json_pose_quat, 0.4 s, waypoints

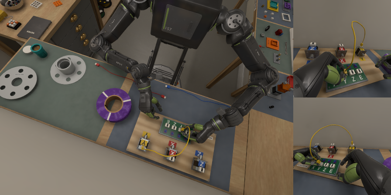R 510 51 81, 7 71 -70, 100 -5 5, 14, tips 15 27 124, 15 67 126, 7 44 74, -10 40 66, -22 39 60. L 544 197 53, 1 -77 -64, -100 -3 2, 3, tips 13 -32 124, 17 -55 125, 6 -45 63, -10 -43 56, -22 -42 51. Base. Camera 688 4 717, -35 -5 -94, -33 94 7
{"right": {"position": [0.510, 0.051, 0.081], "rotation": [0.250, -0.660, -0.643, -0.298], "gripper": 0.014, "thumb": [0.015, 0.027, 0.124], "index": [0.015, 0.067, 0.126], "middle": [0.007, 0.044, 0.074], "ring": [-0.010, 0.040, 0.066], "little": [-0.022, 0.039, 0.060]}, "left": {"position": [0.544, 0.197, 0.053], "rotation": [0.299, 0.654, -0.628, 0.298], "gripper": 0.003, "thumb": [0.013, -0.032, 0.124], "index": [0.017, -0.055, 0.125], "middle": [0.006, -0.045, 0.063], "ring": [-0.010, -0.043, 0.056], "little": [-0.022, -0.042, 0.051]}, "base": [0.000, 0.000, 0.000]}

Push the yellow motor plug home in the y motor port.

{"right": {"position": [0.511, 0.051, 0.081], "index": [0.015, 0.068, 0.126], "little": [-0.021, 0.038, 0.059]}, "left": {"position": [0.542, 0.194, 0.042], "rotation": [0.301, 0.656, -0.628, 0.290], "gripper": 0.000, "thumb": [0.019, -0.061, 0.112], "index": [0.021, -0.033, 0.114], "ring": [-0.011, -0.044, 0.055], "little": [-0.021, -0.041, 0.052]}}
